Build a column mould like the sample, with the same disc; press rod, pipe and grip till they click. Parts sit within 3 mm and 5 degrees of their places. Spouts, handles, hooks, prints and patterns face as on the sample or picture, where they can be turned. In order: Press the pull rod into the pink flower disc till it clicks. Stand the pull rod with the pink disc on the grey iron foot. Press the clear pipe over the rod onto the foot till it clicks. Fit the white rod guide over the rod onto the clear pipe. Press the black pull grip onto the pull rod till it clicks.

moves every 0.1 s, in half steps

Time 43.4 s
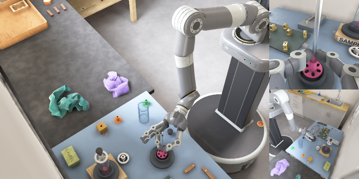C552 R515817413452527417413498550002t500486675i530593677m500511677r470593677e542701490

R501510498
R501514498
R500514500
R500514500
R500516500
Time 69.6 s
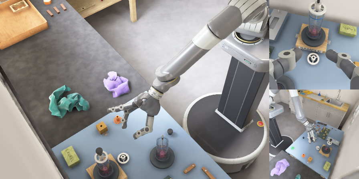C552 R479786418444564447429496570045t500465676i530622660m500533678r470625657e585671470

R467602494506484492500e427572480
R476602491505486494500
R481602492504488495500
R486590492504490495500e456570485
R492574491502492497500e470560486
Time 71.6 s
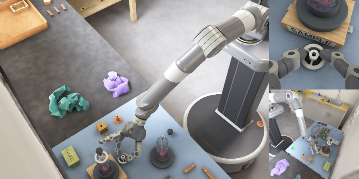C552 R469831411457571444418497558023t500474676i530621660m500520678r470625657e559705465

Rt500506500m500494500
Rt500503500m500498500
Rt500503499i500503497m500495498r500499501
Rt500506497i500500499m500490495r500494505
Rt500508496i500496504m500487494r500493506
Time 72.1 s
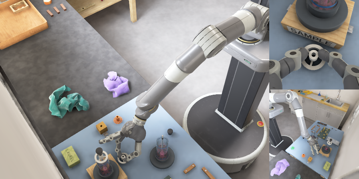C552 R469831411457571444419497558017t500476677i530619662m500516678r470623658e559705465

Rt500509497i500493505m500489496r500492506
R500502500i500493505m500491497r500492506
Ri500492505m500490497r500492506
Ri500492505r500492505
Rt500506498i500492505r500492505
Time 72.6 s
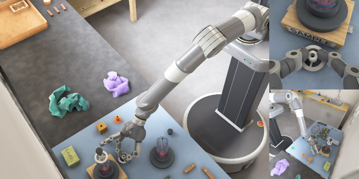C552 R469831411457571444419497558013t500478675i530608669m500514677r470611667e559706465

Ri500492505r500492505
R500498500i500493504r500492505
R500480500500502500500r500492505
R501454498500504500500r500492504
R506424499500510500500
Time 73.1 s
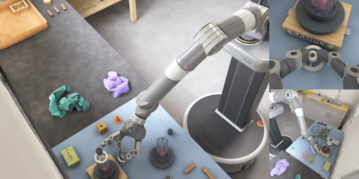C552 R469826411456571444419497559013t500478675i530600675m500514677r470599675e560701466

R510404500500516500500i500498501e528416522
R518396499500518500500m500489496r500498501
R527394498501522498500e547408527
R537398499501524498500e562414521
R547400499500524500500
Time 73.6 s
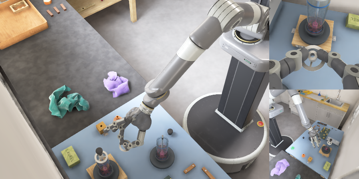C552 R474798411447571454432497573013t500478675i530598675m500514677r470595676e573677471

R560408499500526500500
R567414500503526500500
R570426499503524500500
R571438501500522500500
R573456502500520500500
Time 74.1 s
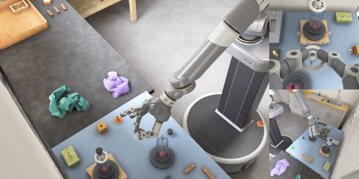C552 R492776412438571467450497587013t500478675i530598675m500514677r470595676e600662472

R576472501501518498500
R576484501503516500500
R571498501502514501500
R565510498502512501500
R542518498502508501500
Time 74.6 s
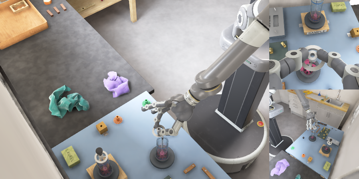C552 R512773412434571476463497593013t500478675i530598675m500514677r470595676e624662468

R517524501500504500500
R504516501500502500500
hold
hold
R500500500
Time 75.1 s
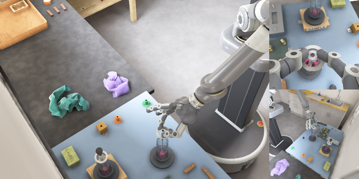C552 R515776412433571478465497594013t500478675i530598675m500514677r470595676e627664466

hold
hold
R500502500496500502500
R500506500493500502500
R501508498490500503500
